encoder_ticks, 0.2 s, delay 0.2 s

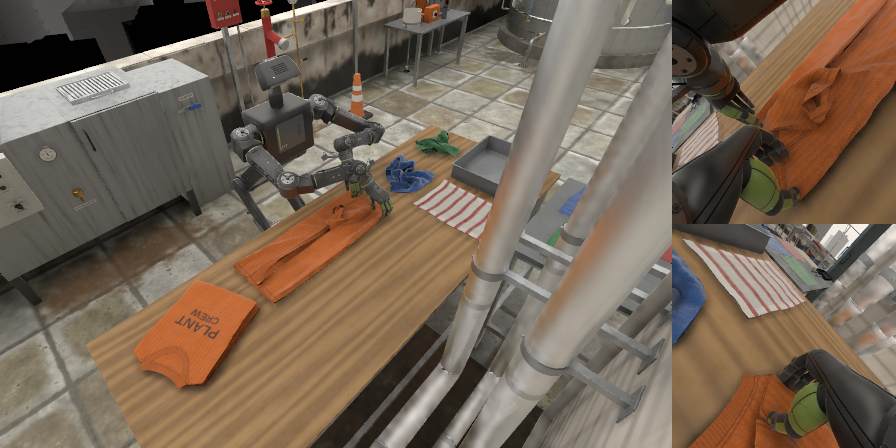R joints 76 5 -78 71 45 -71 50, 593 70 31, 0 -1 -100, 96 29 -1, 45, tips 15 17 125, 21 77 126, 4 77 126, -13 77 121, -28 79 110. L joints 59 37 -68 129 38 -89 62, 414 69 34, 0 -1 -100, -95 31 0, 44, tips 15 -18 124, 21 -76 126, 4 -76 126, -13 -77 122, -28 -79 110. Torso joints 325. Base. Camera 1358 -919 1113, -53 50 -68, 71 71 -4
2910,2104,1158,2854,2562,1245,2621,45,15,17,125,21,77,126,4,77,126,-13,77,121,-28,79,110,2717,2470,1276,3513,2484,1032,2751,44,15,-18,124,21,-76,126,4,-76,126,-13,-77,122,-28,-79,110,325,0,0,2048

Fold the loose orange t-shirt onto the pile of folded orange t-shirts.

2906,2104,1156,2854,2559,1248,2622,45,15,17,125,21,77,126,4,77,126,-13,77,121,-28,79,110,2713,2471,1273,3510,2478,1038,2748,44,15,-17,124,21,-76,126,4,-77,126,-13,-77,122,-28,-79,109,325,0,0,2048
